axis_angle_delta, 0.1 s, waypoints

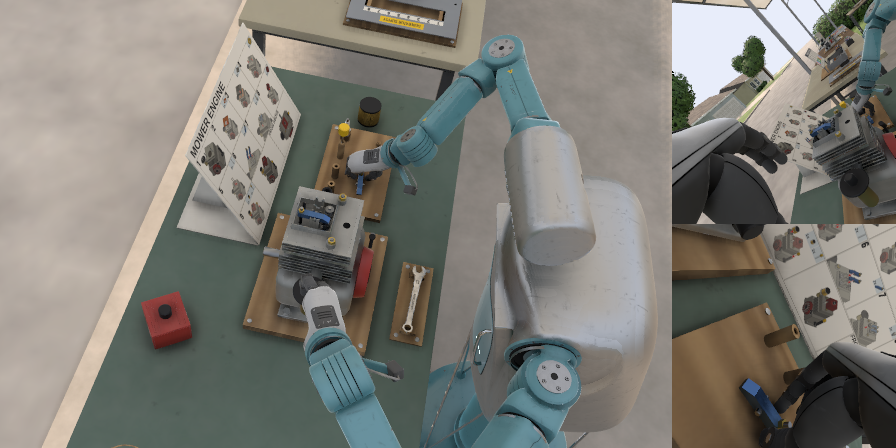R 444 -379 787, 2 -35 -94, 100 5 0, 9, tips 15 30 124, 15 64 125, 6 43 74. L 479 211 1128, 13 -32 -94, -35 87 -34, 82, tips 15 2 125, 21 -96 126, 4 -96 125. Base. Camera 459 779 2169, 1 -59 -81, -99 -14 9

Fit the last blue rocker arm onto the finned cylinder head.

right position: 0.0 0.0 0.0; rotation: 0.20 0.97 0.12 0.1; gripper: 0.3; thumb: 0.0 0.4 0.0; index: 0.0 -0.4 0.0; middle: 0.0 -0.1 -0.1
left position: 0.0 -0.1 0.0; rotation: 0.03 0.72 -0.69 0.3; thumb: 0.0 0.0 0.0; index: 0.0 0.0 0.0; middle: 0.0 -0.1 0.0
base: 0.0 0.0 0.0
